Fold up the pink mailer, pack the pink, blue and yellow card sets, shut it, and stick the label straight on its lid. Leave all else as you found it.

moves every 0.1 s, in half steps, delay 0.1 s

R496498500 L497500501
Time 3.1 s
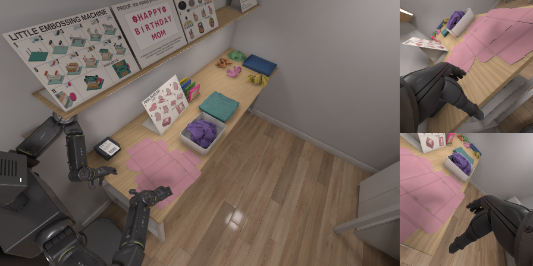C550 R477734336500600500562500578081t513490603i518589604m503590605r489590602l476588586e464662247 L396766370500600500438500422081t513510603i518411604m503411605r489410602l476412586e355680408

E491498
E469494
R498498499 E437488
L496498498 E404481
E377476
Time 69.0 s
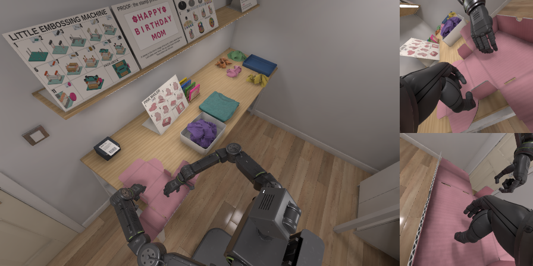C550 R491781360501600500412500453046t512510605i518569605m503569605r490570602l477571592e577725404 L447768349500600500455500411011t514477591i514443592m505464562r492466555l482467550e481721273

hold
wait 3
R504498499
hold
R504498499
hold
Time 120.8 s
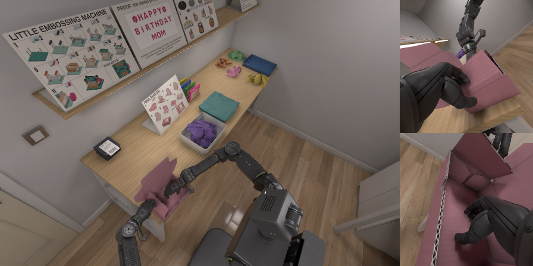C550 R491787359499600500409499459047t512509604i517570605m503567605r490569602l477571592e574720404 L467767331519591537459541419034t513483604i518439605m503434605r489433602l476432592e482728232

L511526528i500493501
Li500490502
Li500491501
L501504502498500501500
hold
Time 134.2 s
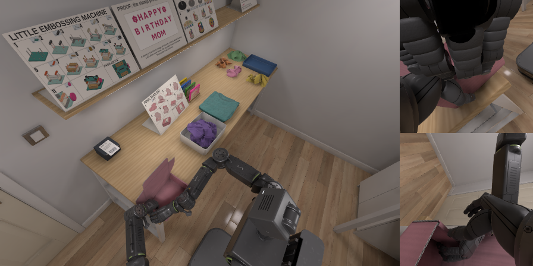C550 R477764324451583525438486423049t528507605i517569606m503569605r490569602l477571592e557717391 L467785335501600502440502420020t512478605i518445605m503445605r489445602l477444592e479726251

R587476591497502499500t489503500
R582484580492510496500t489503499
R575488563487518492500
R569490546481526489500e569496536
R565492534477530487500t499500500
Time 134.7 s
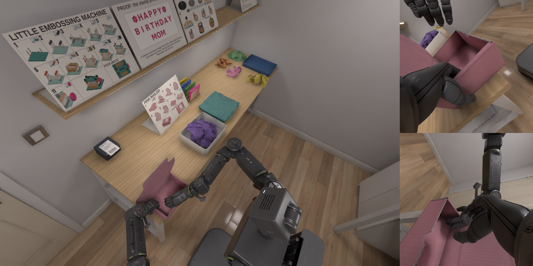C550 R493758340452584524435484425046t515510604i517569606m503569605r490569602l477571592e576714406 L467785335501600502440502420024t513479605i518442606m503443605r489442602l477441592e479726251

R564492528474532486500
R563492526472534487500
R563492526472534487500
R563492526472536487500
R563494526473534484500
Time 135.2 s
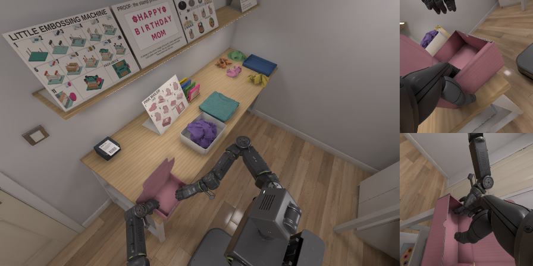C550 R507756347464592517419479446046t513510604i517569606m503569605r490569602l477571592e589715412 L467785335501600502440502420024t513479605i518442606m503443605r489442602l477441592e479726251

R560494525474532486500
R543496517482522490500
hold
hold
hold
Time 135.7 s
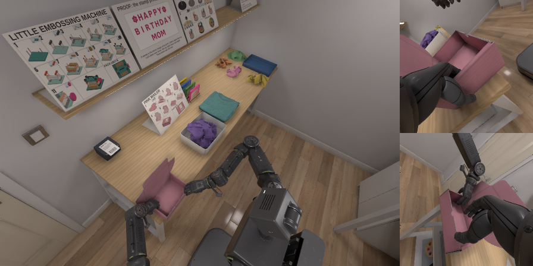C550 R519755352476597506407479469046t513510604i517569606m503569605r490569602l477571592e601715414 L467785335501600502440502420024t513479605i518442606m503443605r489442602l477441592e479726251

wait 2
R502498499
L502498499500498500500t500493500i500506500m500505500r500504500l500505500
L503498498500496500500
L504498495500492500500t500493500i500506500m500505500r500504500l500505500
L504498495500492500500t500498500i500502500m500501500r500505500l500505500
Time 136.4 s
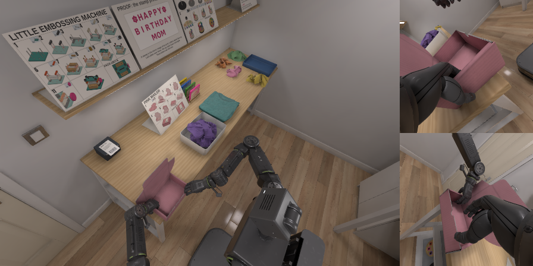C550 R519755352476597506407479470046t513510604i517569606m503569605r490569602l477571592e600715414 L467785335501600502441502419016t513475605i518447606m503446605r489445602l477444592e479726250

L505496497500490500500t500493498i500504499m500502500
L505496497498490501500t501487496i500508498m500504499l500502500
L505496497498490501500t501490497i500506498m500503499r500505500l500503500
L505498497500492500500t500493498r500505500l500505500
L502498513500492500500t500495498r500501500e497494514
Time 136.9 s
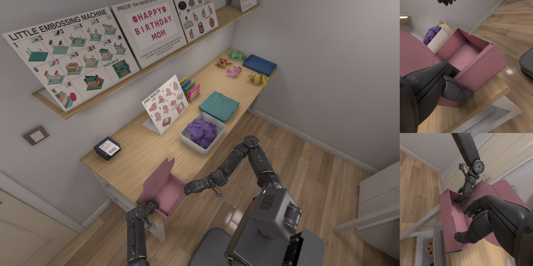C550 R519755352476597506407479470046t513510604i517569606m503569605r490569602l477571592e600715414 L468784334501600501446501416006t513468604i518450605m503450605r489450602l477449592e479726248

L498498544t500496499i499503499r501502499
L494498574500498500500t500496499l500501500
L491498588t500496499r500501500
L492498589t500496499
L492496589t500497499i500502500m500499500
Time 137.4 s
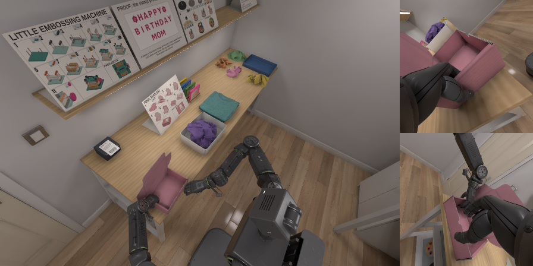C550 R519755352476597507407479470046t513510604i517569606m503569605r490569602l477571592e600715414 L467785344501600501449501414007t513470604i517451605m503450605r490452602l477453592e480726258

L494496571
L497496543t500498499
Li500502499
L501498502
Lt500496499
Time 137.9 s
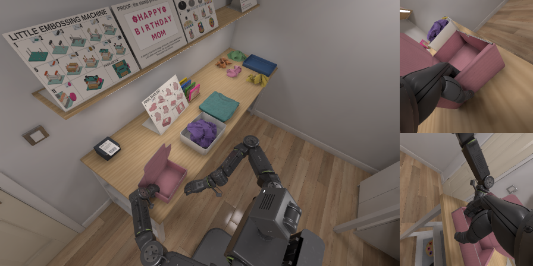C550 R519755353476597506407479470046t513510604i517569606m503569605r490569602l477571592e600715414 L465784358501600501449501414008t513470604i517451606m503449605r489452602l477453592e483726273

Lt500494498i500503499m500501500
Lt500492498i500504499
hold
L501498497m500501500r500501499
L499498496t500495499
Lt500497499i500503499
Lt499498499i500502499m500499500
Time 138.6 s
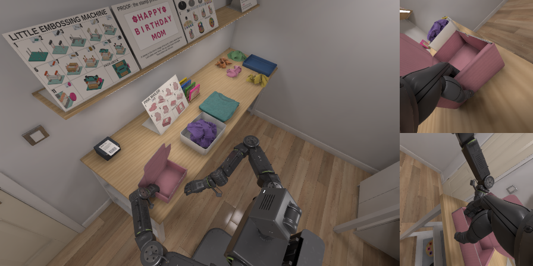C550 R519755353476597506407479470046t513510604i517569606m503569605r490569602l477571592e601715414 L465784358501600501449501414006t513469604i518450605m503450605r489452602l477453592e483726273

Lt499498499r501500500
Lt499499499
Lt500499500
L502498499t500499500i500501500r499500500
Lt501500500i500499500l500499500
Lt500501500i500498500m500499500r499499500l500498500
Lt500502500i500498500m500498500r500497500l500497500
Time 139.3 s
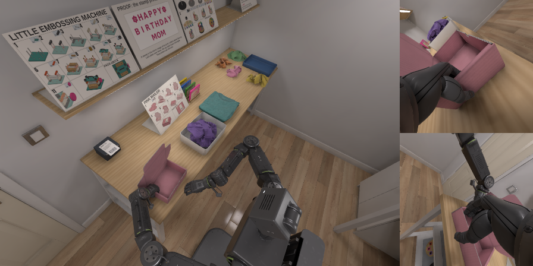C550 R519755353476597506407479470046t513510604i517569606m503569605r490569602l477571592e600715414 L465784357501600501449501414009t513471605i518450605m503449605r489452602l477453592e483726273

Lt500502500i500497500m500497500r500497500l500497500
Lt500506500i500494500m500494500r500492500l500494500
Lt500509500i500492500m500492500r500492500l500490500
Lr501492500
Ll500492500
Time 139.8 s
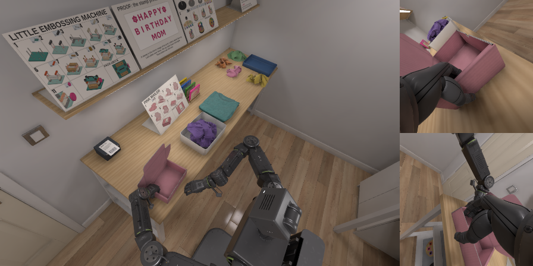C550 R519755353476597506407479470046t513510604i517569606m503569605r490569602l477571592e600715414 L465784357501600501449501414022t513477605i518443605m503443605r489444602l477445592e483726273

Lr500497500
hold
Lt500501500
hold
L502496499
hold
L502488499t500503500i500497500m500497500r500497500l500497500
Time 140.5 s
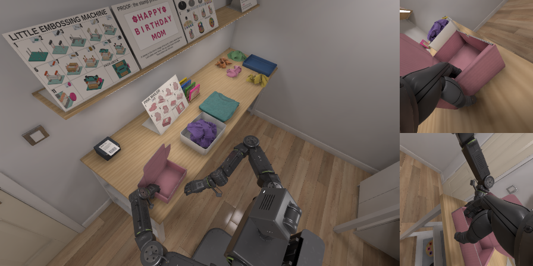C550 R519755353476597506407479470046t513510604i517569606m503569605r490569602l477571592e600715414 L465784358501600501449501414030t513482604i518440605m503440605r489439602l477437592e483726273

L503454501498496501500t500508500i500492500m500492500r500492500l500492500
L506412501497492502500l500493500e484448487
R502498503 L509386499498490501500i500495500e480436480
R503498512498500501500 L513386494502490499500e481440472
R505494537496500501500 L525412479506482498500
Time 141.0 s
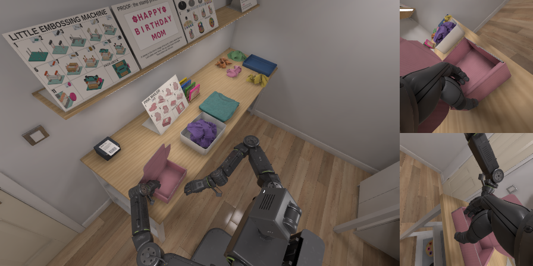C550 R519755353476597506407479470046t513510604i517569606m503569605r490569602l477571592e601715414 L466770358500600500453500412045t513489605i518432605m503432605r489431602l477430592e481719271

R506492563493498500500 L536442464511472498500
R509490583493496500500 L547462452515462497500
R510492592493496500500 L551470447517458496500
R512490595491496501500 L553474446518458495500
R511490596491498501500 L553476446518458495500
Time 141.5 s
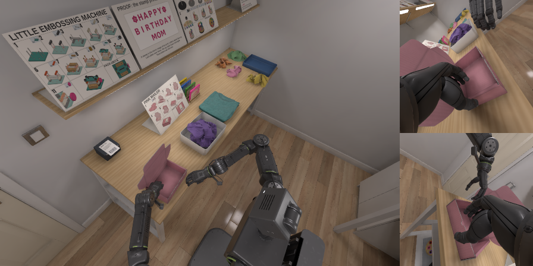C550 R520754368476597501408477469046t513510604i517569606m503569605r490569602l477571592e614712415 L474758350499600509476508403046t513490604i518432605m503432605r489431602l477430592e477712253

R509490597491498501500e553474496 L556476446518460495500
R508488595491498501500e540480495 L556476446517460493500
R508490595491496501500 L556476446517460493500
R509490590491496501500 L552478451516460495500
R507492562 L537484466512472497500
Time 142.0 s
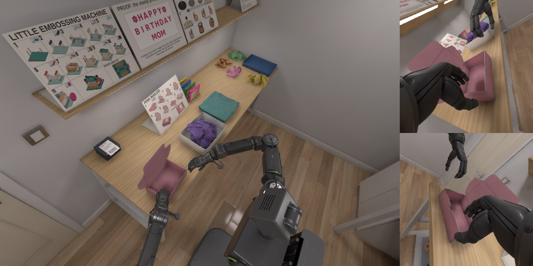C550 R522752389475597493409475468046t513510604i517569606m503569605r490569602l477571592e626707414 L485753339497598522507522403046t513490604i518432605m503432605r489431602l477430592e478710234

hold
hold
hold
hold
hold
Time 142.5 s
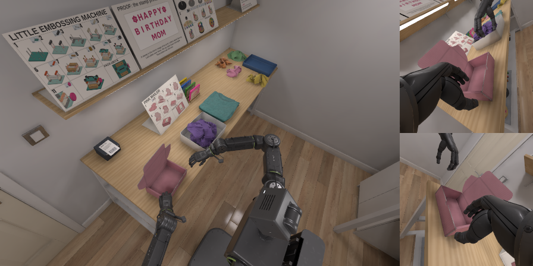C550 R523752395475596491409474468046t513510604i517569606m503569605r490569602l477571592e628707414 L488752336496597525516526405046t513490604i518432605m503432605r489431602l477430592e480711229

hold
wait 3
R501496497 L502494499e498488501
R502484496e496484501 L502482499e499478503
R502466496e496468501 L503466498e499464503
R502450496e496454501 L502450496e500452500
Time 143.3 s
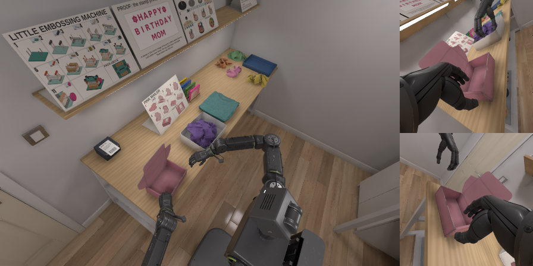C550 R523751395475596491409474468046t513510604i517569606m503569605r490569602l477571592e628707414 L488751336496597525516526405046t513490604i518432605m503432605r489431602l477430592e480710229

R502438499e497446499 L502438496e499446503
R502436499e496446501 L501436497e499442503
R502442499e496448501 L502442499e499446503
R501446497e496448501 L502444499e499446503
R501446497e496446501 L502446499e499446503
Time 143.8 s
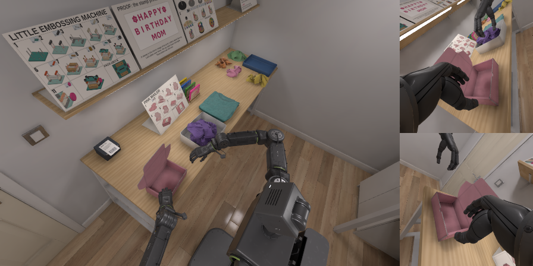C550 R523738395475597491409474468046t513510604i517569606m503569605r490569602l477571592e628696414 L488738336496597525516526405046t513490604i518432605m503432605r489431602l477430592e480698229

R501444497e496446501 L501446497e499446503
R502450499e496452501 L501452497e500454500
R503464498e496456501 L501464497e500460500
hold
L502494499
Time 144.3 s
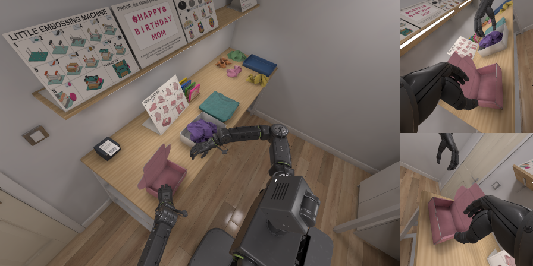C550 R523728395475596491409474468046t513510604i517569606m503569605r490569602l477571592e628685414 L488728336496597525516526405046t513490604i518432605m503432605r489431602l477430592e480688229

hold
hold
R501498497
hold
R496496493497506499500t500505500i500496499m500496500r500496500l500496500 L494502487500496500500t500494500i500504500m500504500r500505500l500503500
R483492485494518502500i500495499m500495500r500495500l500495500 L474516460500492500500i500505500
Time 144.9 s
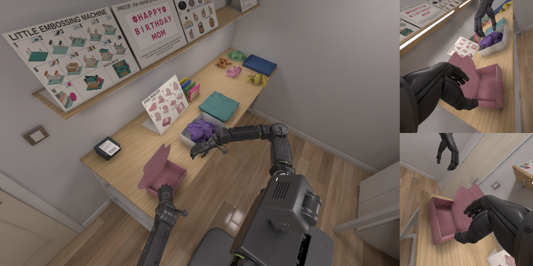C550 R523727395475596491409474468046t513510604i517569606m503569605r490569602l477571592e628683414 L488727336496597525516526405045t513490604i518432605m503432605r489431602l477430592e480686229

R469488475491530504500t500505500i500495500m500495500r500495500l500495500 L454530434497486499500t500494500i500505500m500505500r500505500l500503500
R459484467487538506500t500504500i500495500m500495500r500495500l500495500 L443538418497484499500t500496500i500505500m500504500r500504500l500503500
R457482464486540507500t500502500i500499500m500499500 L439540411497482499500t500495499m500501500l500504500
R458484465484542508500t500511498i500495499m500497499 L439542411497482499500t499500500i500501500r500501500l500499500
R459484467484542508500t500502500i500499500m500498500 L438542414497480499500t500496499i500503499m500501500r500501500l500502500
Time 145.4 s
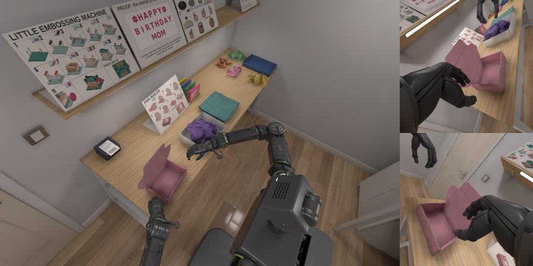C550 R516725390471595490405470489033t513516604i517562605m503562605r490562602l477563592e623683414 L479733324494597524525525406031t513482604i518439605m503438605r489438602l477435592e485688217

R457484468484542508500t500506499i500496500m500497500 L439540415497480499500t501490498i500506499m500504500
R457482468484542508500t500496501i500501501m500500501 L438540414497482499500t500501500i500499500m500499500
R456484466484542508500 L438540414497482499500i500497501m500501501
R457484468486542507500 L438540414497482499500
R457484468487542509500 L440540413497482499500i500499500m500501500
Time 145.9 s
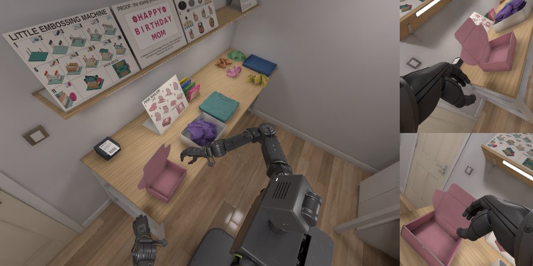C550 R507722383463592489409466522028t513520604i517560606m503561605r490561602l477563592e613687415 L465743305492597521538523410028t513479604i518440605m503438605r489439602l477437592e493688204

R459484467487542509500 L438540414497482499500
R459484467484542508500 L438540414496480501500
R464486471486538507500 L446534425497482502500
R478490481 L468522452
L487508477
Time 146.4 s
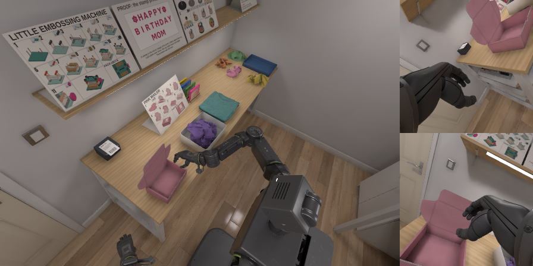C550 R497719376455589491422466553030t513518604i517561606m503561606r490561602l477563592e596693413 L451752287490598518550521416030t512482604i518439605m503439605r489439602l477437592e499687197

hold
L503498501
L503498501500500500500
hold
hold
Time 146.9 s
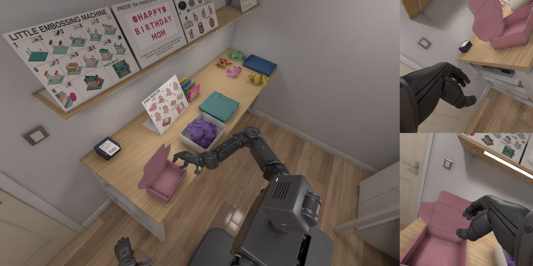C550 R495719375454588492425466557030t513518604i517561606m503561606r490561602l477563592e593693412 L449753284489598518551521417030t512482604i518439605m503439605r489439602l477437592e499687196

hold
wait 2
R504498502 L505498504
Re501492502
hold
hold
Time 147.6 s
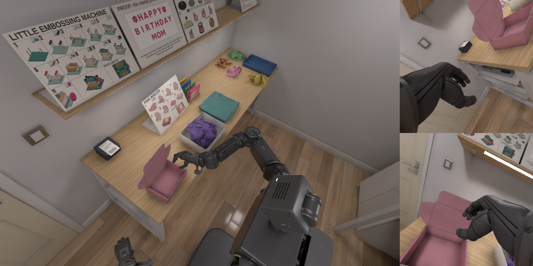C550 R495718376454589492425466557030t513518604i517561606m503561606r490561602l477563592e594693412 L449753284489598518551521417030t512482604i518439605m503439605r489439602l477437592e499687196

hold
E499500
E486498
E459494
E429489
E411486
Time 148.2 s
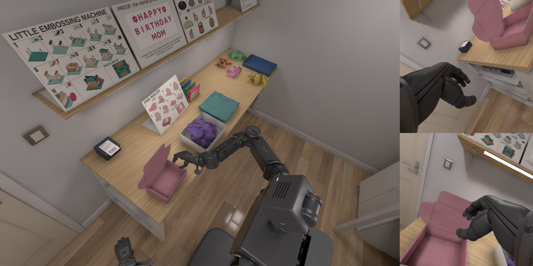C550 R495718376454589492425466557030t513518604i517561606m503561606r490561602l477563592e594692413 L450753284489598518551521417030t512482604i518439605m503439605r489439602l477437592e499687196

E415487
E440491
hold
hold
hold
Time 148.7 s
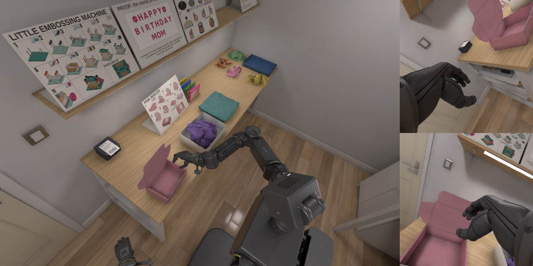C550 R495718376454589492425466557030t513518604i517561606m503561606r490561602l477563592e594692413 L450753284489598518551521417030t512482604i518439605m503439605r489439602l477437592e499687196

hold
hold
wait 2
B500497501
B500492504
B501485507
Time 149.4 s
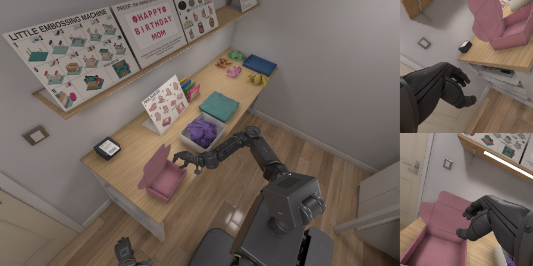C550 R495718376454589492425466557030t513518604i517561606m503561606r490561602l477563592e594692413 L450753284489598518551521417030t512482604i518439605m503439605r489439602l477437592e500687196

B501478510
L506496506 B501471514
B501465517
B502459519
B502453522
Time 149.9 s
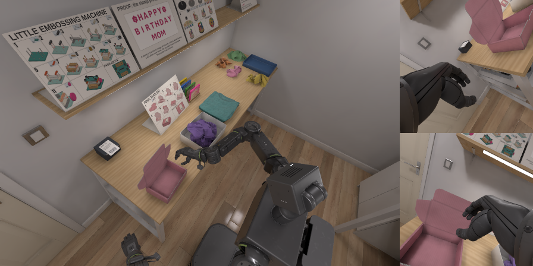C550 R498718382455589490422466553030t513518604i517561606m503561606r490561602l477563592e595692424 L456753289488598517555521419030t512482604i518439605m503439605r489439602l477437592e510687203

B503448525
B503444527
B504440529
B504436530
B504432532
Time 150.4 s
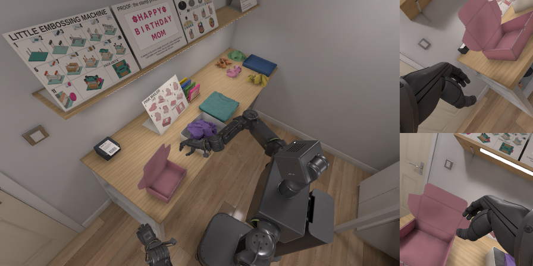C550 R503718398456589486418466546030t513518604i517561606m503561606r490561602l477563592e596692448 L471753301487598516562521425030t512482604i518439605m503439605r489439602l477437592e532687221

B504430533
B504429534
B504428534
B504427534
B505428534
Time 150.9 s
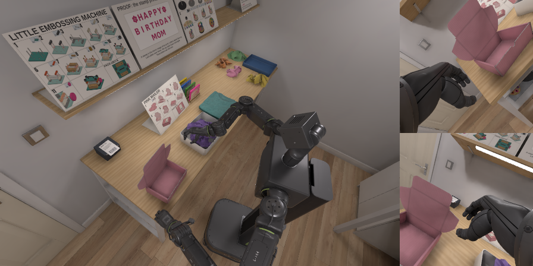C550 R508718419458589480413466535030t513518604i517561606m503561606r490561602l477563592e593692480 L488753318485598514571521433030t512482604i518439605m503439605r489439602l477437592e558687246

B505429534
R501500502 B504430533
B504432532
B504436531
B503440529
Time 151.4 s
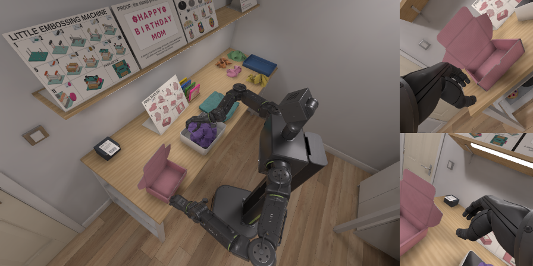C550 R510719440461589475409466524030t513518604i517561606m503561606r490561602l477563592e586692512 L502753338483598512579521443030t512482604i518439605m503439605r489439602l477437592e581687276

B503443527
B503448524
B502453522
B502459520
B502465517
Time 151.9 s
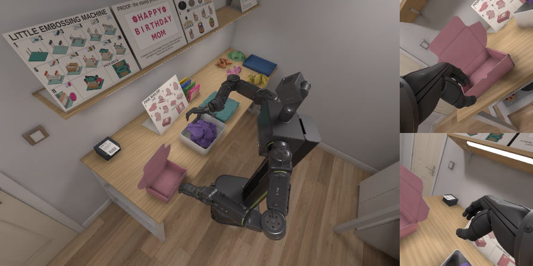C550 R509719458463588471407466515030t513518604i517561606m503561606r490561602l477563592e579692536 L512753355482598510584521451030t512482604i518439605m503439605r489439602l477437592e597687300

B501471513
B500478510
B500485508
B501491504
hold
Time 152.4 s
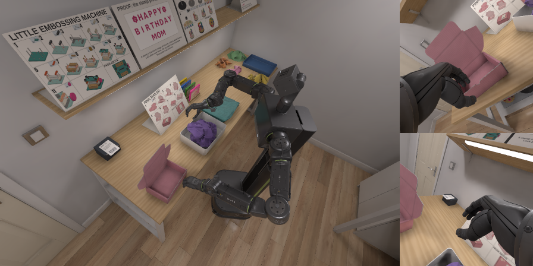C550 R509719466465588470406466510030t513518604i517561606m503561606r490561602l477563592e574692547 L516753364481598509587521455030t512482604i518439605m503439605r489439602l477437592e604687313

hold
hold
hold
hold
hold
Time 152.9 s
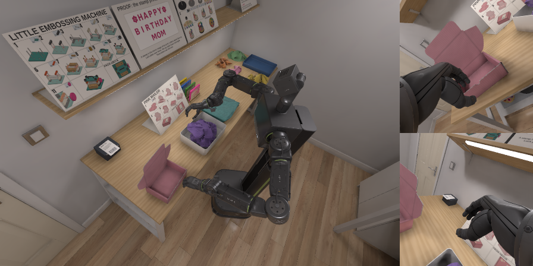C550 R508719465465589470406466510030t513518604i517561606m503561606r490561602l477563592e574692548 L516753363481598510587521455030t512482604i518439605m503439605r489439602l477437592e604687313

hold
hold
hold
R510500544499504498500
R521504589498510496500
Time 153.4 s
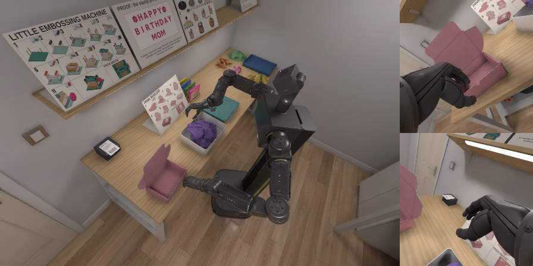C550 R508719466465589470406466510030t513518604i517561606m503561606r490561602l477563592e574692548 L516753364481598509587521455030t512482604i518439605m503439605r489439602l477437592e604687313

R527506622498512496500
R530506632498514496500
R529506630499514494500e602474563
R528506628499514494500
R526506629499514494500
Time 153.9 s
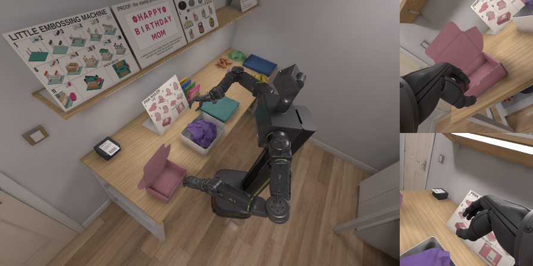C550 R513720489465589471407469518030t513518604i517561606m503561606r490561602l477563592e592690561 L516753364481598509587521455030t512482604i518439605m503439605r489439602l477437592e604687313

R526506629497514495500
R527504631497514495500
R528506628499514494500
R528506628500514496500
R528506628500514496500
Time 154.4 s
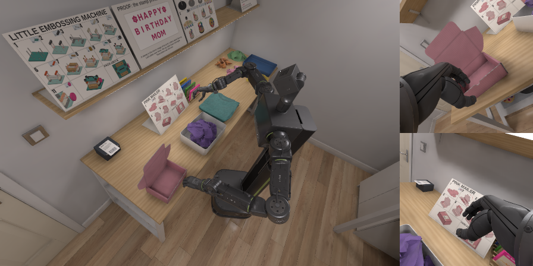C550 R518721517466590473408473528030t513518604i517561606m503561606r490561602l477563592e614684569 L516753364481598509587521455030t512482604i518439605m503439605r489439602l477437592e603687314

R528504628500514496500
R528504628499514494500
R526504629497514495500
R526506629497514495500e546488498
R528506628500514496500e541494496
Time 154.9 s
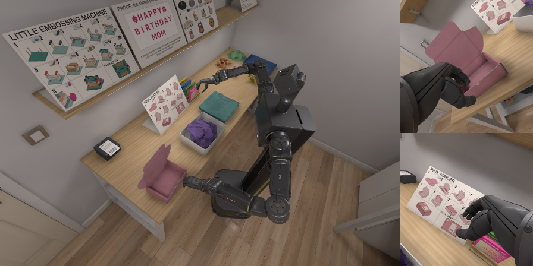C550 R523723542467591476410477537030t513518604i517561606m503561606r490561602l477563592e631679570 L516753364481598509587521455030t512482604i518439605m503439605r489439602l477437592e603687314

R528506628500514496500
R527506626500514496500
R522508625499514494500
R505516615499512494500
R483528604496510493500
